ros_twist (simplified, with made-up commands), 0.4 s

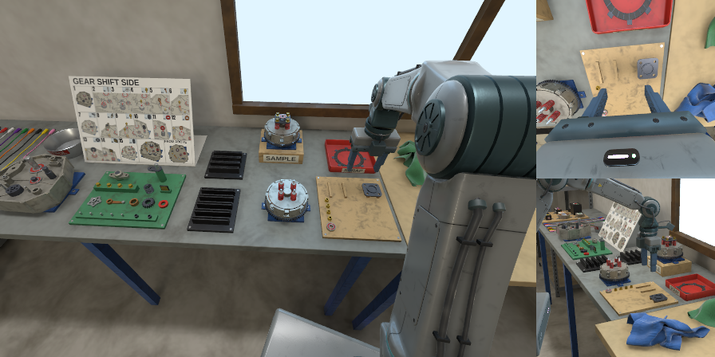R 576 97 131, -1 0 -100, 30 -95 0, 67. Base. Head 21 46. Camera -2 179 617, 65 24 -72, 35 -94 0

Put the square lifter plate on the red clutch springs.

twist: {linear: {x: 0.061, y: -0.118, z: -0.118}, angular: {x: 0.00, y: 0.00, z: 0.00}}
gripper: {position: 0.067}
cmd_vel: {linear: {x: 0.000, y: 0.000}, angular: {z: 0.000}}
head: {pan: 0.00, tilt: 0.00}
